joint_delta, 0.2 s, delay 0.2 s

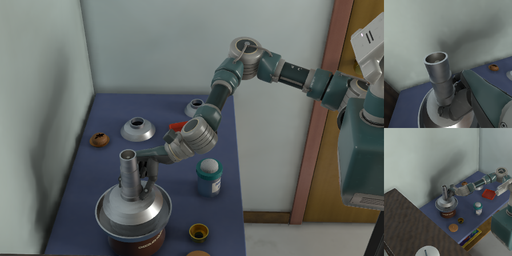R joints 100 17 -101 98 -137 62 -41, 623 149 191, 29 62 -73, 91 -42 1, 35, tips 15 12 124, 15 80 126, 6 45 63, -10 42 56, -22 41 51. Torso joints 621. Base. Camera 322 929 1051, 14 -77 -63, -98 -19 0

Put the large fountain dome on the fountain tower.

R491500495500487497507485t501512499i501488499m500500500r500500500l500500500 B500500500
